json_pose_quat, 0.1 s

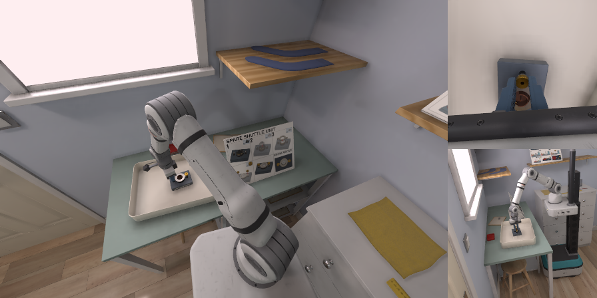R 525 296 72, 0 0 -100, 95 30 0, 19. Base. Head -14 48. Camera 0 131 828, 65 -16 -74, -24 -97 0
{"arm": {"position": [0.525, 0.296, 0.072], "rotation": [0.001, -0.592, -0.806, 0.001], "gripper": 0.019}, "base": [0.000, 0.000, 0.000], "head": [-0.242, 0.837]}

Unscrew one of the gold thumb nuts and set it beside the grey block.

{"arm": {"position": [0.524, 0.297, 0.072], "rotation": [0.002, -0.363, -0.932, -0.003], "gripper": 0.013}, "head": [-0.241, 0.836]}
